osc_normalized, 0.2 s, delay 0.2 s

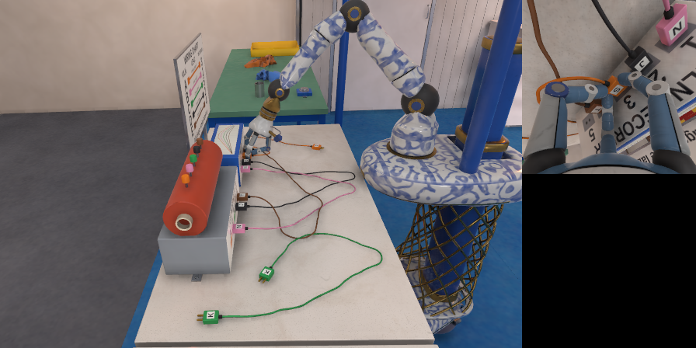R 617 -67 900, 44 9 -89, 88 16 45, 17, tips 0 -11 133, 24 9 147, -12 4 144. Base. Camera 540 1115 1500, 3 -86 -50, -100 -1 -4

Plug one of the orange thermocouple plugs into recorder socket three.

[0.000, 0.000, 0.000, 0.000, 0.000, 0.000, 0.56, 0.000, 0.000, 0.000, 0.023, 0.016, -0.007, -0.005, 0.003, -0.008, 0.000, 0.000, 0.000]
